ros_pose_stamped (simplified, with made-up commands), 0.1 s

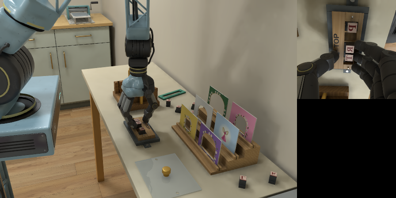R 440 199 849, -1 0 -100, -99 -14 1, 30, tips 0 -29 178, 30 25 178, 0 24 179, -30 24 178. Camera 274 -733 1378, 19 88 -43, 98 -21 1
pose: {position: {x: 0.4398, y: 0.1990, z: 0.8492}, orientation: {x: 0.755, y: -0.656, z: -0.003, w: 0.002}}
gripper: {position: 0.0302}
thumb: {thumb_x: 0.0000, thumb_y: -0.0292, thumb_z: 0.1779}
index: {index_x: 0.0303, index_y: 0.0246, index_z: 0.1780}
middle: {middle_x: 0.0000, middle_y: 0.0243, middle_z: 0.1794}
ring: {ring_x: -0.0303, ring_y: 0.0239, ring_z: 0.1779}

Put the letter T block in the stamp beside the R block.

pose: {position: {x: 0.4333, y: 0.1977, z: 0.8498}, orientation: {x: 0.756, y: -0.655, z: -0.008, w: 0.008}}
gripper: {position: 0.0154}
thumb: {thumb_x: 0.0000, thumb_y: -0.0063, thumb_z: 0.1690}
index: {index_x: 0.0303, index_y: 0.0235, index_z: 0.1782}
middle: {middle_x: 0.0000, middle_y: 0.0240, middle_z: 0.1794}
ring: {ring_x: -0.0303, ring_y: 0.0234, ring_z: 0.1782}
